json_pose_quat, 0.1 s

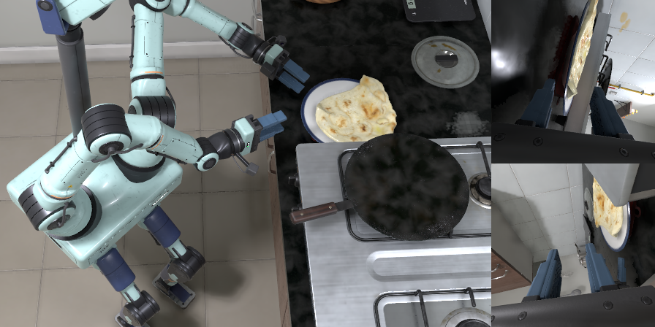R 194 368 173, 29 95 -12, -4 -11 -99, 34. L 102 587 52, 98 8 -20, 20 3 98, 49. Camera 788 -464 1617, -34 40 -85, 75 67 2
{"right": {"position": [0.194, 0.368, 0.173], "rotation": [0.658, -0.739, 0.110, -0.095], "gripper": 0.034}, "left": {"position": [0.102, 0.587, 0.052], "rotation": [0.430, 0.523, 0.573, 0.462], "gripper": 0.049}}

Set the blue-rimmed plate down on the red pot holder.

{"right": {"position": [0.195, 0.367, 0.173]}, "left": {"position": [0.070, 0.584, 0.086], "rotation": [0.431, 0.523, 0.572, 0.462]}}
